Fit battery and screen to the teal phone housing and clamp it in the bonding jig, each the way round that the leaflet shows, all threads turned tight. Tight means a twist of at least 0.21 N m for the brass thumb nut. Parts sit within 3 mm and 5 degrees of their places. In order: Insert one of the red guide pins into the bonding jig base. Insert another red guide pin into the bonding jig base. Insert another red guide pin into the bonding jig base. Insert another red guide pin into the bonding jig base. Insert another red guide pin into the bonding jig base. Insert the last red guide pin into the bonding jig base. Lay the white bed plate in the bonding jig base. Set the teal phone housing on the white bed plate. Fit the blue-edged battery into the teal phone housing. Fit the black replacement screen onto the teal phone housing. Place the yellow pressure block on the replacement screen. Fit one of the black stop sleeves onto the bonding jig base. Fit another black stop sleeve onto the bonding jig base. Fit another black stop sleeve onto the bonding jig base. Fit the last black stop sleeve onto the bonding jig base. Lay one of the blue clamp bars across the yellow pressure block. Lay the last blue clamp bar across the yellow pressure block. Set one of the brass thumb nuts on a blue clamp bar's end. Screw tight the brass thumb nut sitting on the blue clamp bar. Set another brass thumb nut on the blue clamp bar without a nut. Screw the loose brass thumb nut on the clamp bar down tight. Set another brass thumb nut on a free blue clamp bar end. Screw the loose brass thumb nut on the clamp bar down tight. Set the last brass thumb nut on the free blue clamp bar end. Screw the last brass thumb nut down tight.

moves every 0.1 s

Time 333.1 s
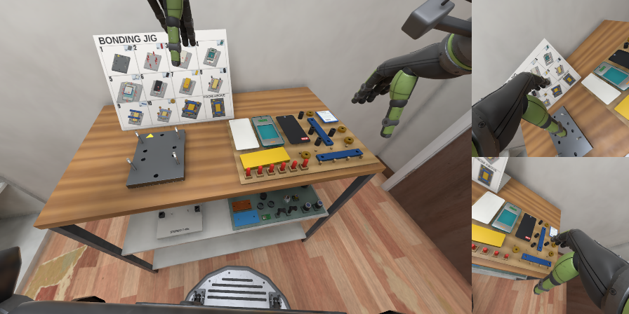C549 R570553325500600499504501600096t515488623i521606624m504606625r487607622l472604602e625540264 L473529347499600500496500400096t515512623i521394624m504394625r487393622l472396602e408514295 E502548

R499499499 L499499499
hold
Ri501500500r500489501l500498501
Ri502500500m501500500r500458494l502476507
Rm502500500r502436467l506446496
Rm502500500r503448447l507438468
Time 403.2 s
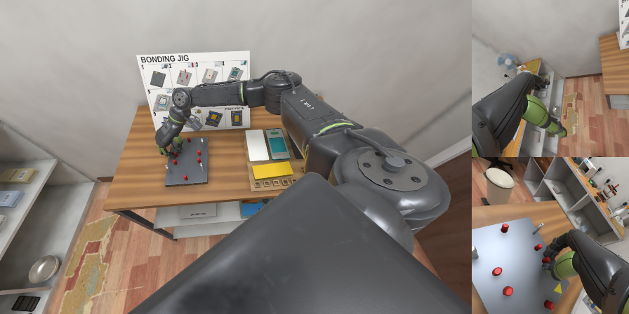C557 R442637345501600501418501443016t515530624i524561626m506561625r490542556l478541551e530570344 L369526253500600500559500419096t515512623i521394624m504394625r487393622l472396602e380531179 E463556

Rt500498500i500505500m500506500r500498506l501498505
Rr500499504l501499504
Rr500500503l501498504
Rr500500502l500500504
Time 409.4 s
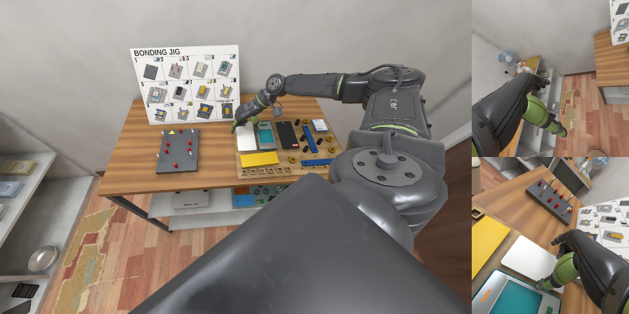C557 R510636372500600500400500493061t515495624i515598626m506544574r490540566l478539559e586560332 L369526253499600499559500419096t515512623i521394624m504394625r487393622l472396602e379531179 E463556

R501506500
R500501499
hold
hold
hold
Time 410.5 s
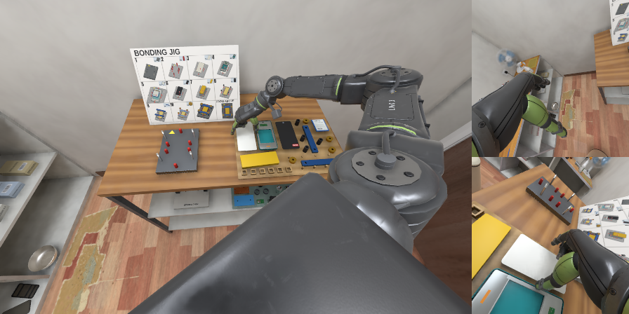C557 R510638372500600500400500492061t515495624i515598626m506544574r490540566l478539559e585561332 L369526253499600499559500419096t515512623i521394624m504394625r487393622l472396602e379531179 E463556

R498499498
R495499497
R496500497
R499501499
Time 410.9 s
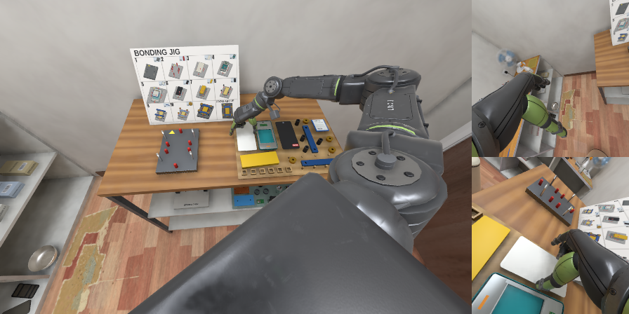C557 R508638371500600500400500492061t515495624i515598626m506544574r490540566l478539559e585561333 L369526253499600499559500419096t515512623i521394624m504394625r487393622l472396602e379531179 E463556

R501503499
R501503499
R500502499
hold
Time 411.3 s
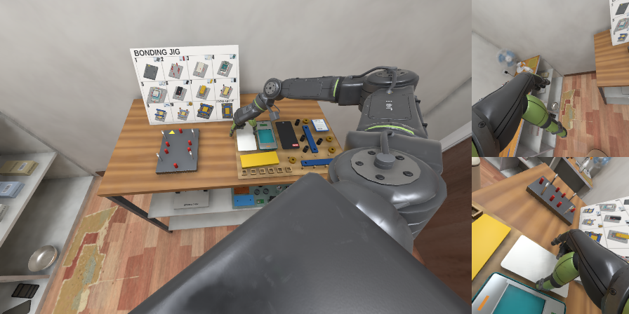C557 R508639371500600500400500492061t515495624i515598626m506544574r490540566l478539559e584562333 L369526253499600499559500419096t515512623i521394624m504394625r487393622l472396602e379531179 E463556

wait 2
R502499500
R504499500
R505498500
R505498500
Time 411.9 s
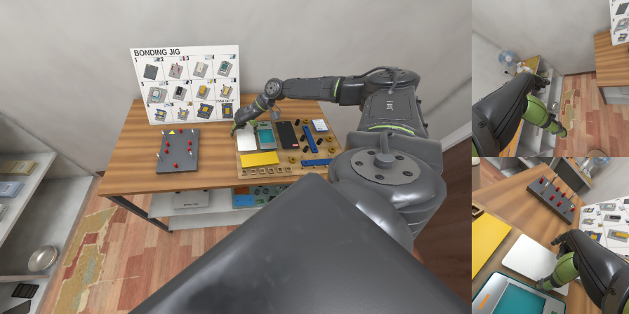C557 R509639372500600500400500492060t515495624i515598626m506544574r490540566l478539559e585562332 L369526253499600499559500419096t515512623i521394624m504394625r487393622l472396602e379531179 E463556

R504499500
R504499499
R504499499
R504499499
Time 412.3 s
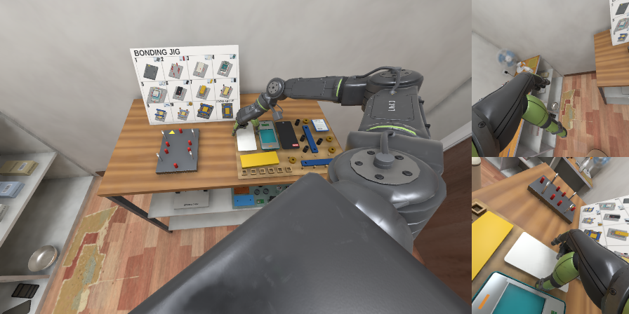C557 R511639372500600500400500492060t515496624i515598626m506544574r490540566l478539559e586561332 L369526253499600499559500419096t515512623i521394624m504394625r487393622l472396602e379531179 E463556

hold
hold
R499499500
R498499500
